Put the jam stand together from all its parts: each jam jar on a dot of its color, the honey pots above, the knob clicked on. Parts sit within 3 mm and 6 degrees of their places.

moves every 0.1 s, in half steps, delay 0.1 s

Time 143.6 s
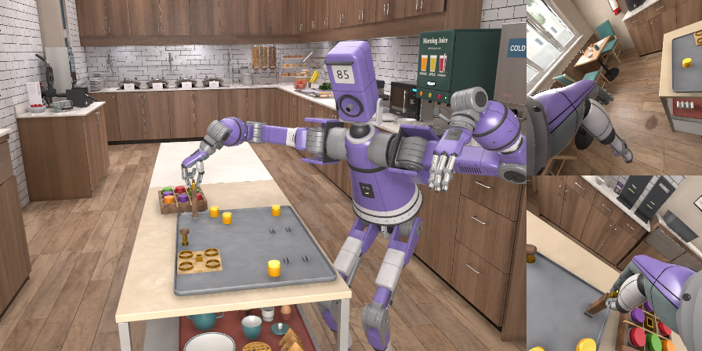C515 R430621658500600500402500482003t515533625i516558626m506543575r490541566e488585729 L613583529500600500565500576096t515512623i521394624m504394625r487393622e682582568

R500490500t501511496i502488495m500500497r500500497
R500480500t502516495i503484494
R499464502i503486495m500500497r500500497
R498450506t501515495m500500497r500500497
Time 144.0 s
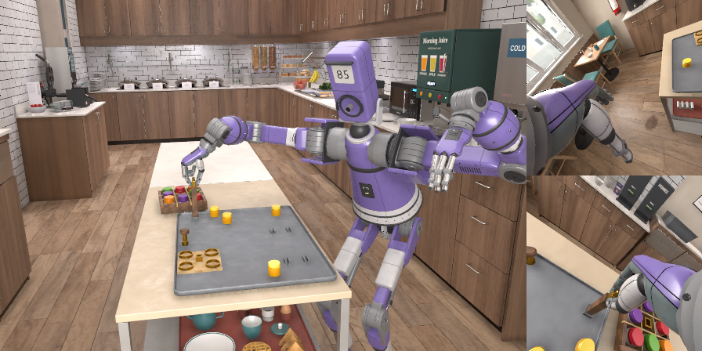C515 R429616658500600499402500482001t515534624i517557625m506544571r490541563e488584729 L612583529500600500565500576096t515512623i521394624m504394625r487393622e682582568

R491436520m500500497
R482434541i501485494m500500497r500500497
R469446566500496500500
R461470585500492500500t503514495m500500497r500501497
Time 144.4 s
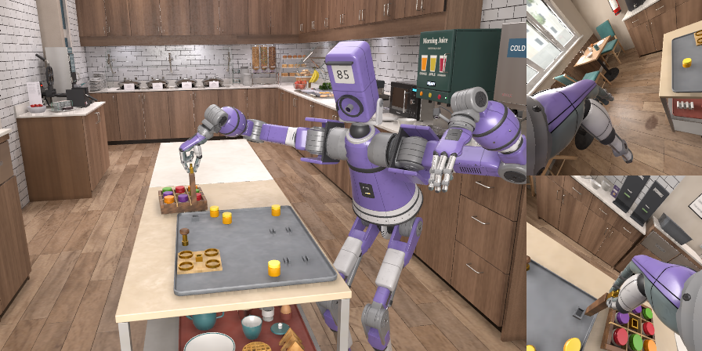C515 R425604668500600499402500481001t514534624i516557625m506544568r490541559e489583730 L612583529500600500565500576096t515512623i521394624m504394625r487393622e682582568

R459486596501492503500
R459494600501494503500
R457498599501496503500m500500497r500501498e520512523
R456500596499494502500e513512516
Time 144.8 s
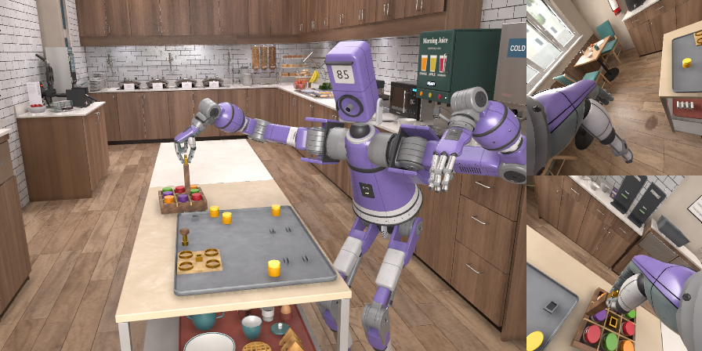C515 R416603689499600499403499476001t515534624i516557625m506544565r490542557e494585736 L613583529500600500565500576096t515512623i521394624m504394625r487393622e682582568

R459504593500494500500e509508511
R463508583501494503500m500501498r500501499e510502510
R474522562e508504510
R484528538e509504508
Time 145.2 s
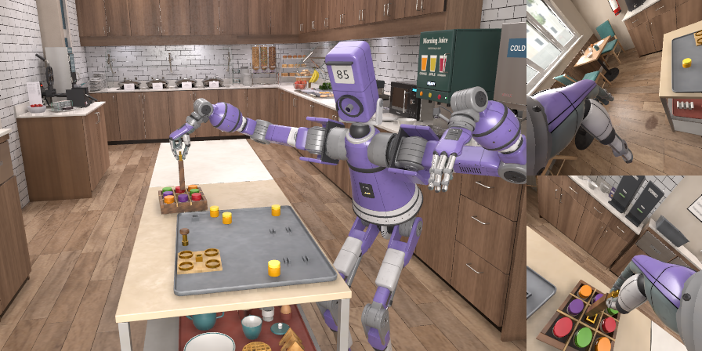C515 R409605704498600499404498473002t515534624i516557625m506545563r490543556e496586738 L612583529500600500565500576096t515512623i521394624m504394625r487393622e682582568

R492526516e504504508
R497520505e507502504
R500512500e502502504
R500506500e503502502
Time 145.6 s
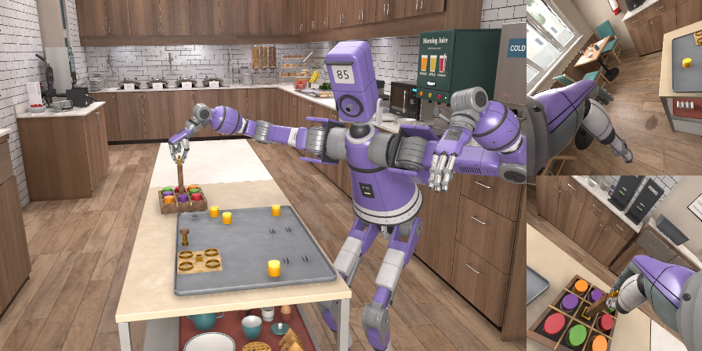C515 R408609706498600499404498473002t515534624i516557625m507545563r490543556e497587739 L612583529500600500565500576096t515512623i521394624m504394625r487393622e682582568

Re500500500
hold
R501500498
hold
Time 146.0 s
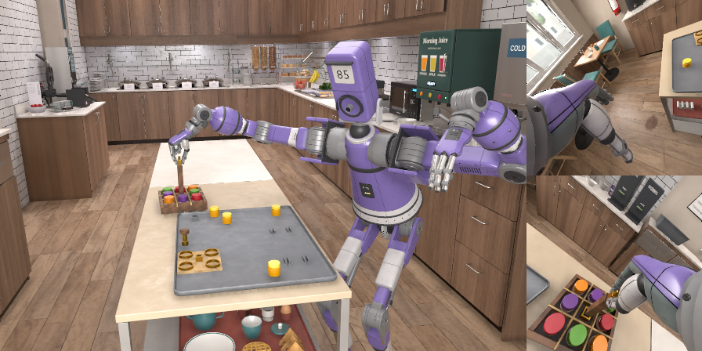C515 R408610706498600499404498473002t515534624i516557625m507545563r490543556e497587740 L612583529500600500565500576096t515512623i521394624m504394625r487393622e682582568

hold
hold
R500502500500502500500
R500502500500504500500
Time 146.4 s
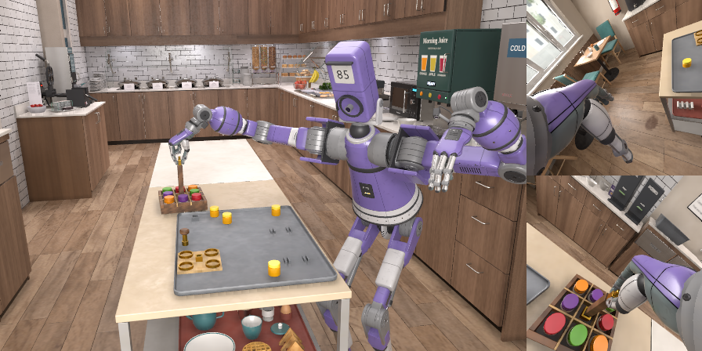C515 R408610706498600499404498474002t515534624i516557625m507545563r490543556e497587740 L612583529500600500565500576096t515512623i521394624m504394625r487393622e682582568

R501504498498504499500
R501504498498504499500
hold
hold
